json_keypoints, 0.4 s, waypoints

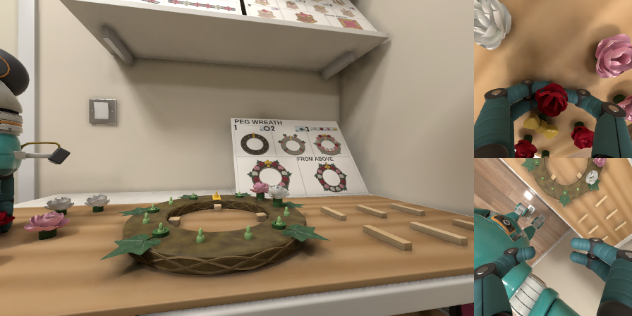R 300 -143 1169, -1 1 -100, 70 -71 -1, 49, tips 0 -33 130, 12 32 131, -12 32 131. L 489 288 868, -1 0 -100, -76 -65 0, 12, tips 0 18 128, 12 -11 130, -12 -11 130. Base. Head -9 0. Camera 184 -15 980, 99 -16 0, -16 -99 0
{"right": {"points": [301.0, -143.7, 1289.0, 275.8, -118.7, 1169.4, 324.0, -167.3, 1168.6], "thumb": [0.0, -33.4, 130.0], "index": [11.5, 32.2, 131.2], "middle": [-11.5, 32.2, 131.4]}, "left": {"points": [489.1, 288.7, 988.3, 476.6, 278.1, 868.3, 500.4, 298.8, 868.2], "thumb": [0.0, 17.9, 128.4], "index": [11.5, -10.8, 129.5], "middle": [-11.5, -10.8, 129.5]}, "base": [0.0, 0.0, 0.000], "head": [-0.164, -0.001]}

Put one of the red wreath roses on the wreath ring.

{"right": {"points": [301.1, -143.7, 1289.0, 275.6, -118.4, 1169.3, 324.3, -167.5, 1168.6], "thumb": [0.0, -33.6, 129.8], "index": [11.5, 32.4, 131.2], "middle": [-11.5, 32.9, 131.5]}, "left": {"points": [489.9, 287.5, 1010.3, 481.7, 280.8, 890.4, 496.8, 293.9, 890.3], "thumb": [0.0, 12.7, 127.2], "index": [11.5, -6.5, 128.2], "middle": [-11.5, -5.5, 128.2]}, "base": [0.0, 0.1, 0.000]}
